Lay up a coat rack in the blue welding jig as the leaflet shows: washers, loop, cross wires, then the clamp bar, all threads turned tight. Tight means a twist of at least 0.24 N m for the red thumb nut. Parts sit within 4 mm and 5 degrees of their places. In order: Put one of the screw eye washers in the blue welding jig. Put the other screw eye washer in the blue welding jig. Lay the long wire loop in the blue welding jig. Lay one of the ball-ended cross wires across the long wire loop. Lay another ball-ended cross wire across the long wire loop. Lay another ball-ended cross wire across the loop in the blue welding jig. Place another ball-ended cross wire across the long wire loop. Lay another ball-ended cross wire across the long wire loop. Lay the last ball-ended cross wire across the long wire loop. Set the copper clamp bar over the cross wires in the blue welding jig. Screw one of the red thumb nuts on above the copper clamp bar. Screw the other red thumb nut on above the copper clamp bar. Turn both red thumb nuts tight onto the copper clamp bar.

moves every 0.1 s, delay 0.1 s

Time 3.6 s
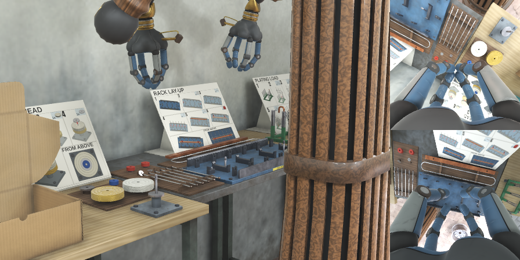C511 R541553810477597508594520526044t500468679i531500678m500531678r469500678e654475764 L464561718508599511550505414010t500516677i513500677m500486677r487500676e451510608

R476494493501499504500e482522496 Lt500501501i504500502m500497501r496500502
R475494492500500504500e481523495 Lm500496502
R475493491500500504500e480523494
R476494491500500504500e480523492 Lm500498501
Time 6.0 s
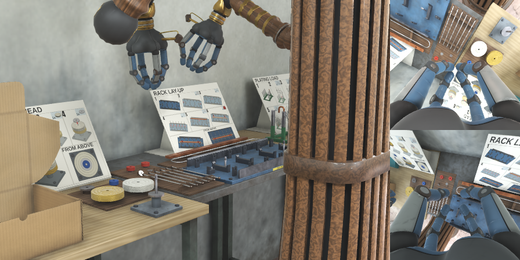C511 R497550783451587501583547530044t500468679i531500678m500531678r469500678e600530716 L464561718508599511550505414014t500517678i516500678m500483679r483500678e451510608

R499497492514482500500e488505483
R500497494514483500500e490504485
R501498495514483499500e492503486 L501499499
R504500496514483498500e493502486
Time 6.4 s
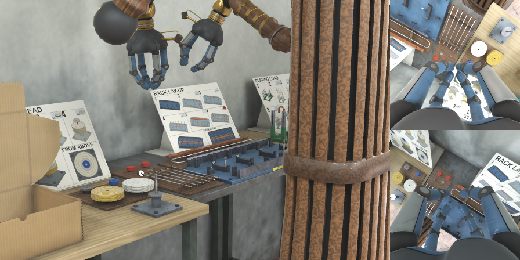C511 R496550781450587505571537560044t500468679i531500678m500531678r469500678e595532707 L464561718508599511550505414014t500517678i516500678m500483679r483500678e451510608

R506501495513483498500e494502486
R507501495513484498500e496502486
R509503494512484497500e497502487
R511504495512484496500e498502487
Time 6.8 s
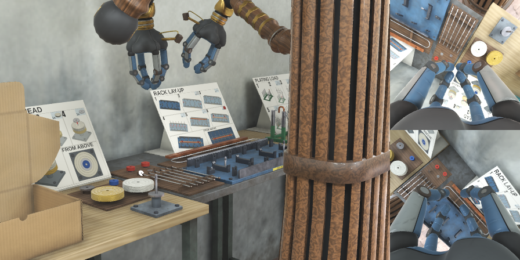C511 R498550780451587510554521582044t500468679i531500678m500531678r469500678e592533700 L464561718508599511550505414014t500517678i516500678m500483679r483500678e451510608

R512505495512484495500
R514506495511485494500
R516507495511485494500
R517507496510485494500
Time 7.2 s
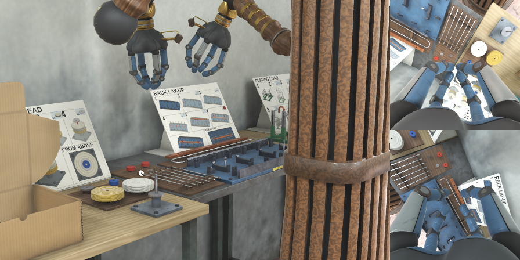C511 R504553778455588514533502594044t500468679i531500678m500531678r469500678e592534693 L464561718508599511550505414014t500517678i516500678m500483679r483500678e451510608

R517507496510486494500
R518507496509486493500
R519507496509486493500e505501492
R519506497508487493500e507501493
